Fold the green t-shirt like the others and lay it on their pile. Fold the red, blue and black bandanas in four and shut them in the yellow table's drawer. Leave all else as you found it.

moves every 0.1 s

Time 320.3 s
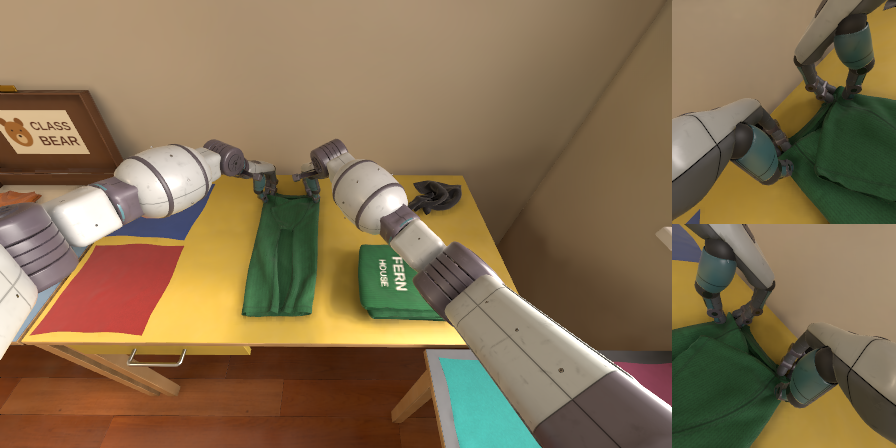C548 R482670431500600500462500592012t521541653i530574655m506573655e554613312 L441670431500600500463500407013t521460653i530427655m506427655e386585307 E500548

R501502497t500504500i500494500m500494500 L499504497t501496500i500506499m500506499
Rt500505500i500494500m500494500 L499504497t501496500i500507499m500506499
R500502498t500505500i500493499m500494499 L500504497t501495500i500506500m500505500e497497499
Rt500505500i500493499m500493499 L500504497i500506500m500505500
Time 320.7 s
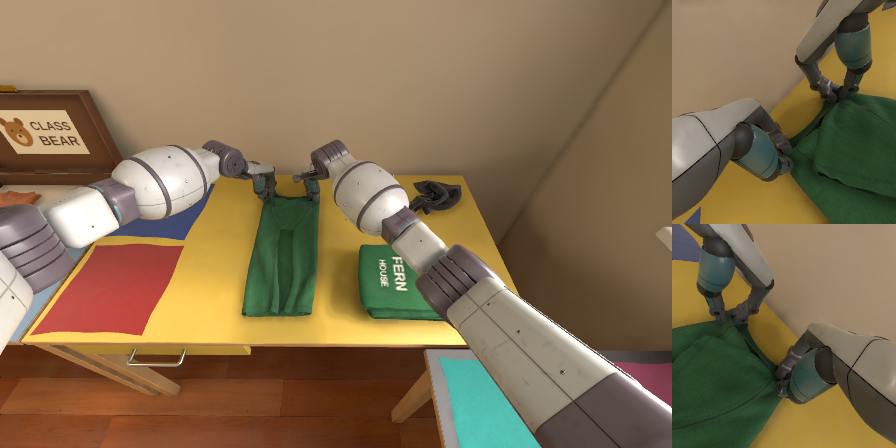C548 R482669430500600500462500593001t521545654i530567655m505567655e555614311 L441670430500600500463500407003t521456653i530432656m506433655e385584307 E500548

Rt500506499i500494499m500494499 Lt501495500i500507499m500505500
Rt500505499i500494499 L500504499t501498499i500505498m500502499
Rt501515495i499490496m501494497 Lt502485495i499513495m501506497
Rt503527490i498482493m501490495 Lt503472490i498520492m501510495
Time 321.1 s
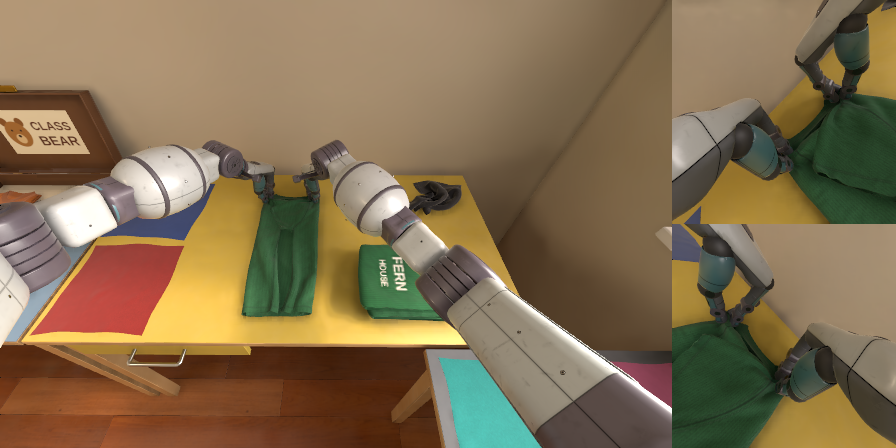C548 R482670430500600500462500593000t521546654i530564655m505564655e556614311 L441670430500600500463500407001t521457654i530437655m506435655e385583307 E500548

Rt504537484i498477489m502487493 Lt505462484i498525488m501513493
R500502500
Ri500477489
Rm500487493
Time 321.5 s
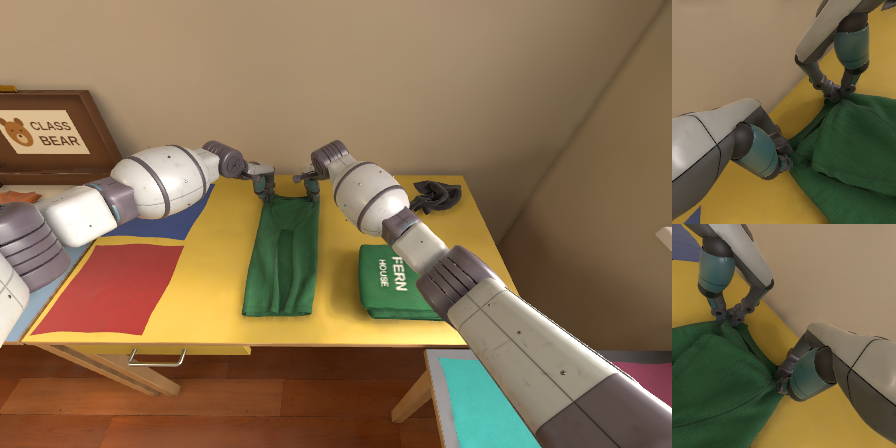C548 R482670430500600500462500593000t521548654i529563655m507564655e556614311 L441670430500600500463500407000t521455653i530436655m506436654e385584307 E500548

Li498525488
hold
R500498499 L500500498
R500492496 L500493495
R500486492501500500500 L500487492501500500500
